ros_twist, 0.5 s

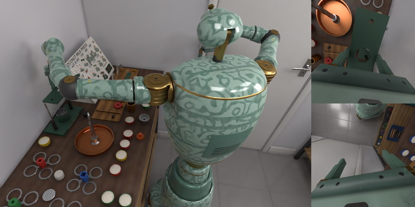R 404 -197 283, 0 0 -100, 0 100 0, 110. L 367 642 246, -16 7 -98, 45 89 -1, 76. Base. Camera -535 432 892, 71 -23 -67, -28 -96 4

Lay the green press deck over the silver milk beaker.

right_twist: {linear: {x: 0.000, y: 0.000, z: 0.000}, angular: {x: 0.00, y: 0.00, z: 0.00}}
right_gripper: {position: 0.110}
left_twist: {linear: {x: 0.042, y: 0.078, z: -0.009}, angular: {x: 0.02, y: -0.01, z: 0.00}}
left_gripper: {position: 0.066}
cmd_vel: {linear: {x: 0.000, y: 0.000}, angular: {z: 0.000}}
